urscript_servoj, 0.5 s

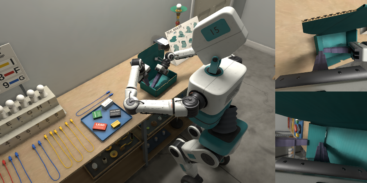R joints 75 32 -82 94 -74 50 -129, 474 60 787, 0 75 -67, 1 -67 -75, 0. L joints 84 41 -73 97 -81 86 -124, 480 108 839, 1 -36 -93, 0 -93 36, 0. Torso joints 202. Base. Camera -308 919 1858, 54 -48 -69, -71 -71 -6
servoj([1.3104, 0.5503, -1.4351, 1.6375, -1.2976, 0.8713, -2.2578]) # right
rq_move(255) # right
servoj([1.4726, 0.7116, -1.2722, 1.6871, -1.4124, 1.5041, -2.1627]) # left
rq_move(255) # left
set_torso([0.202])
set_base([0.000, 0.000, 0.0000])

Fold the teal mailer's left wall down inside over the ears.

servoj([1.3248, 0.4572, -1.4515, 1.5897, -1.3364, 0.8533, -2.1984]) # right
servoj([1.3792, 0.7656, -1.2370, 1.6954, -1.3788, 1.3937, -2.2345]) # left
rq_move(254) # left
set_base([0.000, 0.000, -0.0002])
